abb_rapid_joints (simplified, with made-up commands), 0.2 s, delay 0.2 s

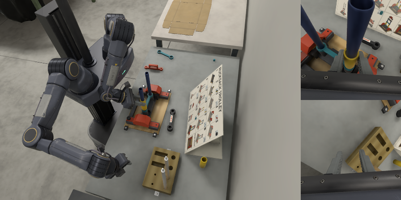R joints 68 83 88 76 99 -87 31, 505 -381 153, 4 38 -92, 38 85 37, 36. L joints -45 78 15 98 -79 81 163, 375 -42 164, 54 55 -64, 71 -70 -1, 29. Torso joints 586. Base. Camera 855 -544 1095, -39 46 -80, 84 54 -10
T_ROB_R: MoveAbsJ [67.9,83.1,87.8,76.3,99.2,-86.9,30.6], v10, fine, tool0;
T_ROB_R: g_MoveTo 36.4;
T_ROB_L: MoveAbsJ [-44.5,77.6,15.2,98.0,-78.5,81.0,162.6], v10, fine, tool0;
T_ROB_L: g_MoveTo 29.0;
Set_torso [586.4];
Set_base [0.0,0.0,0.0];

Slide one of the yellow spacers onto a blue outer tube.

T_ROB_R: MoveAbsJ [67.9,83.2,87.7,76.2,99.2,-86.9,30.5], v10, fine, tool0;
T_ROB_L: MoveAbsJ [-44.1,79.0,15.2,97.4,-79.3,80.9,163.1], v30, fine, tool0;
T_ROB_L: g_MoveTo 45.0;
Set_base [0.0,-0.1,0.0];
